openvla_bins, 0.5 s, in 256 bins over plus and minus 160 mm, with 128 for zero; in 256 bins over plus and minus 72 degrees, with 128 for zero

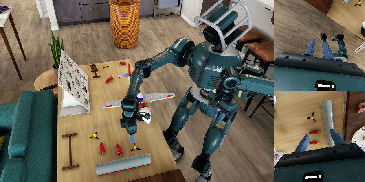R -34 222 1139, 0 77 64, 25 62 -75, 72. L 336 114 952, -1 77 63, -49 -56 67, 29. Base. Camera 1069, 1 -77 -64

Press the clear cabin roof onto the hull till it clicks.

128 128 128 128 128 128 167 128 128 128 128 128 128 67 155 162 128
